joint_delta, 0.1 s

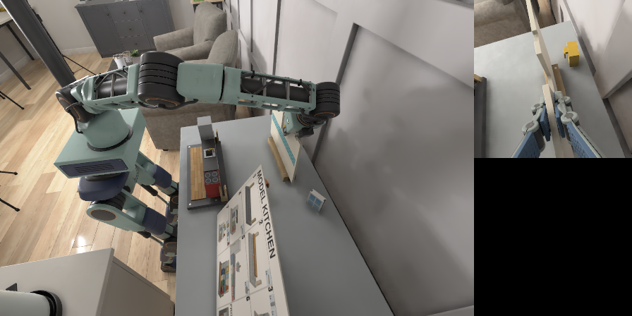R joints 37 67 46 53 -6 79 78, 654 -47 194, -2 59 -80, 100 4 0, 7. Torso joints 399. Base. Camera 429 -610 698, 4 68 -73, 99 -12 -5

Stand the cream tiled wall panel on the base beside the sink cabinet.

R530441510552522510509493
